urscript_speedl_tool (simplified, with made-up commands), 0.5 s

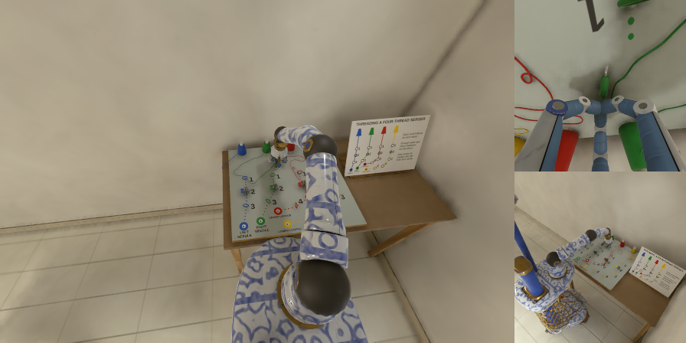R 117 800 720, 1 97 25, -82 -13 55, 0, tips 0 -5 134, 6 4 135, -6 4 136. Base. Head -6 51. Camera 1595, 0 78 62, 100 0 0

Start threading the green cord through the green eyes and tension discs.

speedl(in_tool([0.000, -0.002, 0.009, 0.00, 0.00, 0.00]), a=5)
rq_move(254)
set_thumb([0.000, 0.000, 0.000])
set_index([0.000, 0.000, 0.000])
set_middle([0.000, 0.000, 0.000])
set_base([0.000, 0.000, 0.000])
set_head([0.00, 0.00])
